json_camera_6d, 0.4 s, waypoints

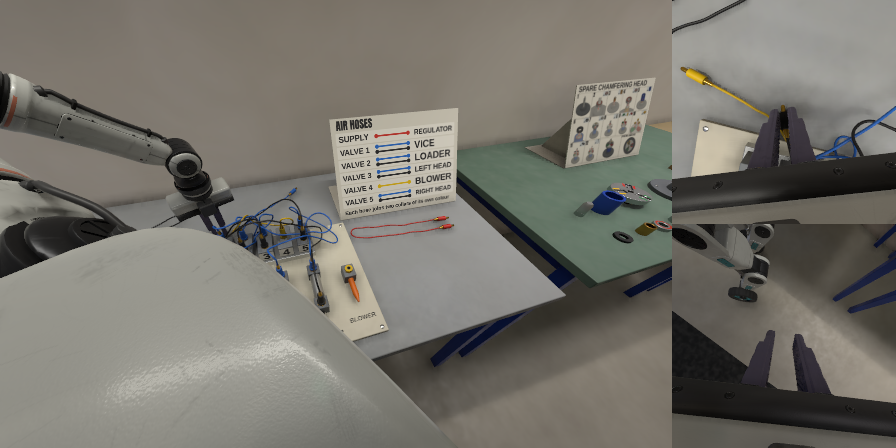R 468 410 35, -24 49 84, 71 -50 50, 27. L -339 22 652, -12 59 80, 78 -44 44, 12. Base. Head 45 45. Camera 509, 0 -71 -71
{"right": {"position": [0.468, 0.410, 0.035], "rotation": [-0.667, -0.710, 0.228, 0.706, -0.504, 0.498], "gripper": 0.027}, "left": {"position": [-0.339, 0.022, 0.652], "rotation": [-0.609, -0.679, 0.411, 0.785, -0.439, 0.437], "gripper": 0.012}, "base": [0.000, 0.000, 0.000], "head": [0.785, 0.787]}

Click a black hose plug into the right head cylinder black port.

{"right": {"position": [0.468, 0.410, 0.034], "rotation": [-0.667, -0.710, 0.228, 0.706, -0.504, 0.498], "gripper": 0.027}, "left": {"position": [-0.306, -0.049, 0.532], "rotation": [-0.642, -0.517, 0.567, 0.766, -0.474, 0.435], "gripper": 0.000}, "base": [0.000, 0.000, 0.000], "head": [0.785, 0.787]}
